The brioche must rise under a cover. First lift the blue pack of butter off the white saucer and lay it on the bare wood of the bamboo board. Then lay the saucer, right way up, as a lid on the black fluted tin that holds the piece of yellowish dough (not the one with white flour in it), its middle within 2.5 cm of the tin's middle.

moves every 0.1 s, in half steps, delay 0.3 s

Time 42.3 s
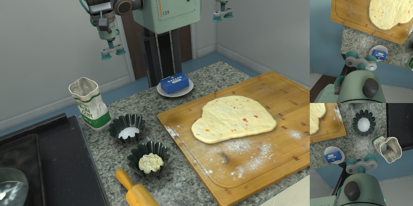C536 R454576425500600500410500457040e470484492 L546571459500600500410500456040e568493529

hold
R505502504 L503500503
R515508512 L510500508
R531518527 L520500516
R547526539 L533500525
R561534549 L544498536
R569538556 L552498543
R574542560 L557500547
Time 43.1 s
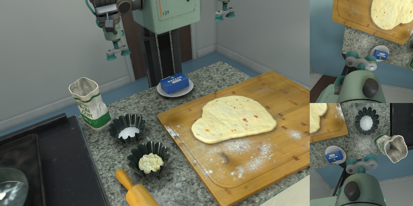C536 R459579428500600500410501457040e472484493 L549571461500600500410500456040e571493530

R572544559 L563500549
R572546559e534504524 L567498553
R572548557e509496516 L569498556
R569550556e498498506 L569500556
R565556555e493502489 L567500553
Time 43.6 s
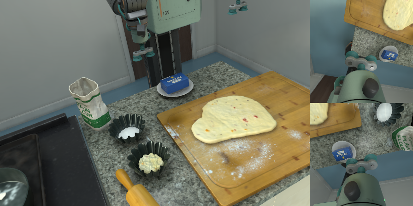C536 R477590443500600500410500457040e484484500 L564571473500600500410500456040e583488540

R559564548e495510473 L563500549
R553574541e510522461 L560500546
R538574529e512532451 L553500541
R523568519e515534450 L546498537
R511554511e515532461 L532500527
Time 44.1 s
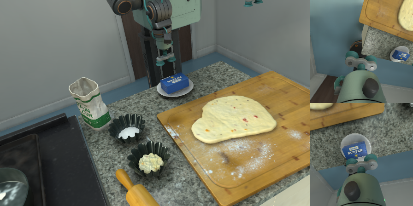C536 R494605457500600500410500457040e485485500 L581571487500600500410500456040e595485554

R503538503498498499500 L521500517
R498520499 L511500511
R498508499
hold
hold
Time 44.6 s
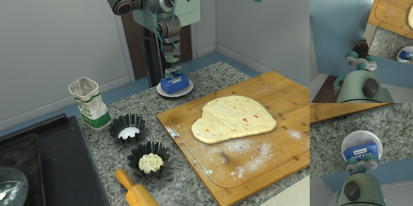C536 R499620461500600500410500456040e489493489 L591571495500600500410500456040e601484563

R500500500500500500460
R499510502
R499518504500502500500
R499522504
R499522502
R499518502
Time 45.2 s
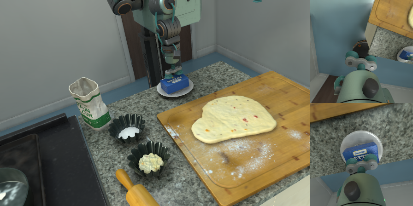C536 R499621461500600500410500456040e490495488 L591571495500600500410500456040e601484563

R497512501
R500506500
R500504500
R500490500
R503472499
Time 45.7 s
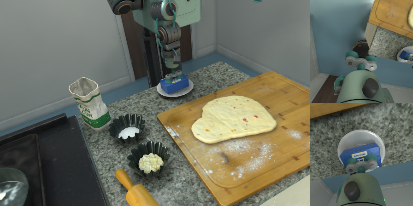C536 R498625461500600500410500457000e492498485 L591571495500600500410500456040e601484563

R521446495
R541428492
R572436485e491476529
R597458477e499498502
R607482472e521518491
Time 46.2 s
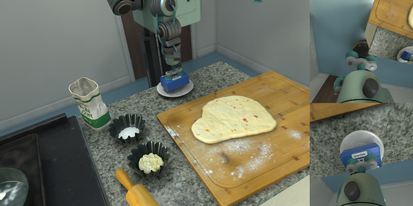C536 R500620460500600500410500457000e490494489 L591571495500600500410500456040e601484563

R612492470e535530487
R611498473e531538475
R612498474
R610498475
R609498473e539552476
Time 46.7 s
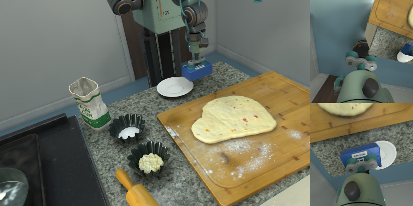C536 R524610455499600500410499457000e493494491 L591571495500600500410500456040e601484563

R611502473501500498500
R611506473
R606518474
R597530477e553592484
R572546485e539590481
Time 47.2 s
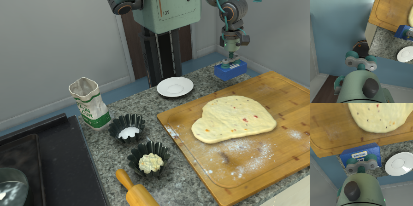C536 R553610447499600501410500457000e503508485 L591571495500600500410500456040e601484563

R545554489e529578485
R519546494e516552491
R505532498
R500520500
R500512500
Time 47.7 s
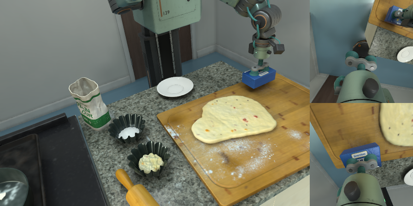C536 R575619442500600501410500457000e516530481 L591571495500600500410500456040e601484563

R500506500
R498502499
hold
hold
R498502499500500500530
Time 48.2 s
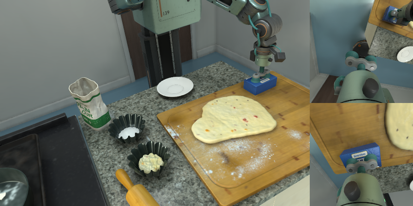C536 R576625442500600500410500457000e517535481 L591571495500600500410500456040e601484563

hold
hold
hold
R500500500
hold
R500490500
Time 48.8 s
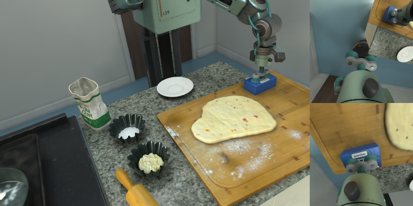C536 R576625442499600500410500457040e517535481 L591571495500600500410500456040e601484563

R499478502
R483462504
R458450510
R430454516
R408472523
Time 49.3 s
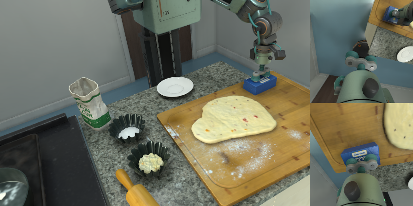C536 R576622442500600500410500457040e517533481 L591571495500600500410500456040e601484563

R396488527500500500500
R393500528
R391508527500500500500
R391510527500500500500
R391508527500500500500
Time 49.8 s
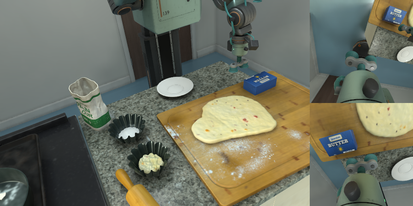C536 R554615447501600499410500457040e503514479 L591571495500600500410500456040e601484563

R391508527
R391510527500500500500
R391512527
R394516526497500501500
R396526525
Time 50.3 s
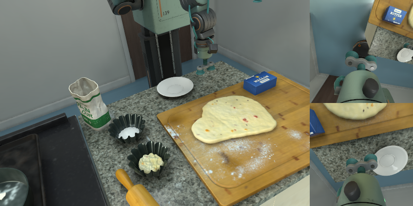C536 R526617455502600498410501457040e485502476 L591571495500600500410500456040e601484563

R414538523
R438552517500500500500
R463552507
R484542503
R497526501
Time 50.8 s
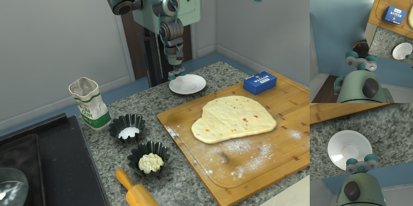C536 R500624462502600497410500456040e471499473 L591571495500600500410500456040e601484563

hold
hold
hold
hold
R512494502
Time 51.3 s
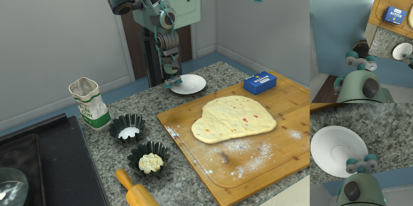C536 R497632462502600497410500456040e472505467 L591571495500600500410500456040e601484563

R528490504
R546490509
R558496511
R550502510
R534506506
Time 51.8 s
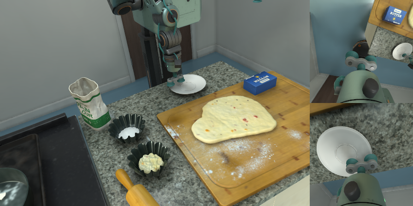C536 R501631463502600497410500456040e474504469 L591571495500600500410500456040e601484563

R516506502
hold
hold
hold
R500510500500500500460
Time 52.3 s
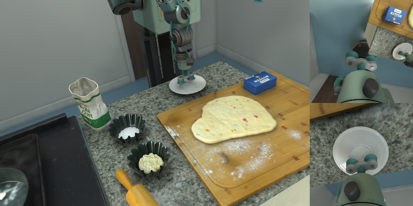C536 R510631464502600497410500457040e482506471 L591571495500600500410500456040e601484563

R500522500
R500528500
R500524500
R500520500
R500514500
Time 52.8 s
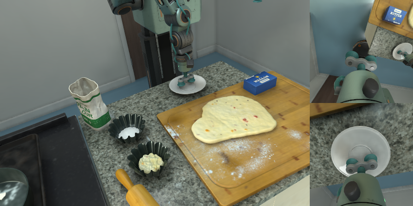C536 R510634465502600497410500457000e483508470 L591571495500600500410500456040e601484563

hold
hold
R500490500
R498472499
R496444494
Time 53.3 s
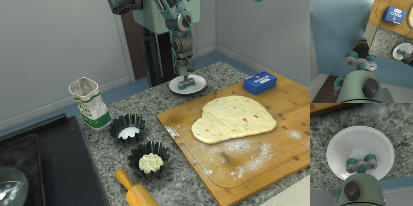C536 R510638464502600497410500457000e484511468 L591571495500600500410500456040e601484563

R494420487
R487412467499500502500
R478420445
R472442421
R465464406
